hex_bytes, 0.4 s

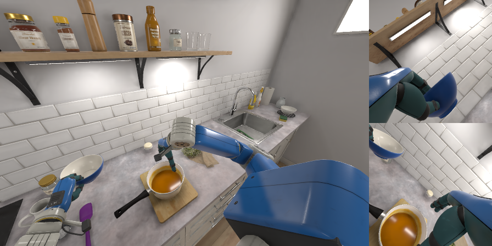R -71 401 365, 1 100 0, -55 0 84, 96, tips 15 -12 123, 21 106 124, 4 106 125. L -404 457 288, -26 68 69, 25 73 -63, 0, tips 16 -39 123, 20 -54 124, 6 -54 124. Base. Head -33 31. Camera 686, 0 52 85, 100 -1 0

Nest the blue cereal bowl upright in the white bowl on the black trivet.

7ED7FE80280080080000080080080080080080080080080080E7FD801800800800FFF8008008008008008008008008006EE477815800800
